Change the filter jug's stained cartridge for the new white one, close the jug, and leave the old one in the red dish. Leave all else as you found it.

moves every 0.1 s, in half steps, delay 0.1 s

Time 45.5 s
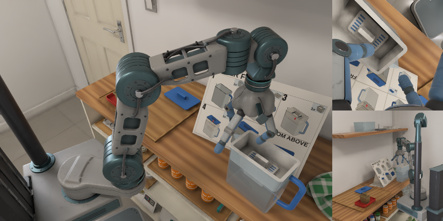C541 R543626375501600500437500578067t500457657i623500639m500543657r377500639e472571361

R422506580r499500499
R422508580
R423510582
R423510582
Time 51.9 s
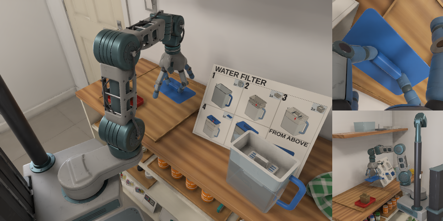C541 R496641453501600501437500578054t500463656i599500656m500536657r397500653e457570389

R513448405
R524452402
R534458402
R542464404
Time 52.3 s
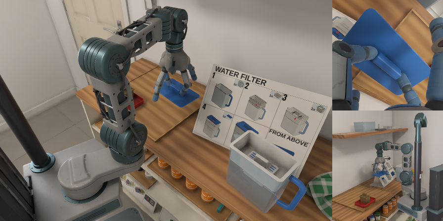C541 R499631432500600501437500578054t500463656i598500656m500536657r403500655e453570375

R552470407
R557476408
R562482412
R566484414
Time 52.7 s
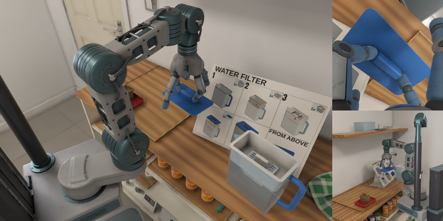C541 R510625413500600500437500578054t500463656i598500656m500536657r403500656e454570368

R570484416
R573486416
R575490419
R575492419
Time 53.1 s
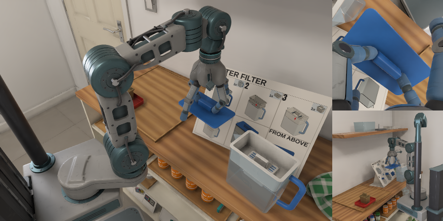C541 R525622395500600500437500578054t500463656i598500656m500536657r403500656e462570366

R574494418
R574496418
R574498418
R575502419
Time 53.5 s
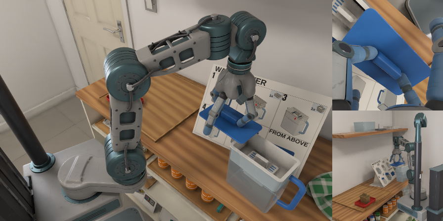C541 R541621378499600500437499578054t500463656i598500656m500536657r403500656e474572362

R574508421
R567512425
R549518445
R531522468
